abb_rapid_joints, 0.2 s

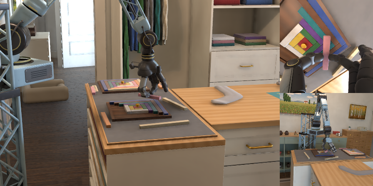R joints 45 37 6 116 0 24 -46, 536 -373 73, 9 1 -100, 99 10 9, 12, tips 0 -20 158, 30 105 171, 0 16 160, -30 106 171. Torso joints 598. Base. Camera -917 -1480 575, 75 60 -26, 63 -78 0
MoveAbsJ [44.9,37.1,6.3,115.5,0.0,23.7,-45.9], vmax, fine, tool0;
g_MoveTo 12.1;
Set_thumb [0.0,-19.8,157.9];
Set_index [30.3,105.5,170.7];
Set_middle [0.0,15.6,160.1];
Set_ring [-30.3,105.6,170.8];
Set_torso [598.1];
Set_base [0.0,0.0,0.0];

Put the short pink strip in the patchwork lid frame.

MoveAbsJ [53.7,36.4,11.5,118.2,-4.4,23.6,-60.1], vmax, fine, tool0;
g_MoveTo 0.0;
Set_thumb [0.0,-17.0,156.7];
Set_index [30.3,105.1,170.9];
Set_middle [0.0,12.2,158.7];
Set_ring [-30.3,105.5,170.9];
